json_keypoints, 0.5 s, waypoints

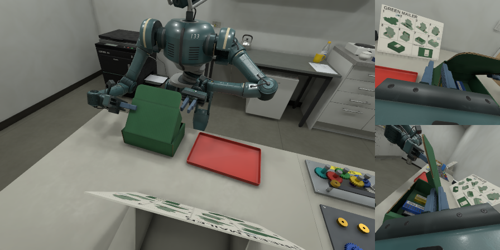R 497 -92 956, 1 100 0, 73 0 68, 6. L 451 128 978, 99 -10 -12, -10 -99 3, 20. Base. Camera 1040 290 1387, -75 -19 -63, -29 95 6
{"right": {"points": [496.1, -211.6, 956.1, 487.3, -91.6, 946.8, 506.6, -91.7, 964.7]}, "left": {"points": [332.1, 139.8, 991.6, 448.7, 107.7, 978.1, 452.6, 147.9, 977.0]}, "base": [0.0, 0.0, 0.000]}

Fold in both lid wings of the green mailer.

{"right": {"points": [495.8, -211.4, 954.6, 489.5, -91.3, 948.6, 504.1, -91.5, 962.2]}, "left": {"points": [338.1, 187.7, 1003.0, 443.9, 132.4, 979.5, 456.3, 170.8, 979.5]}, "base": [0.1, 0.3, 0.000]}
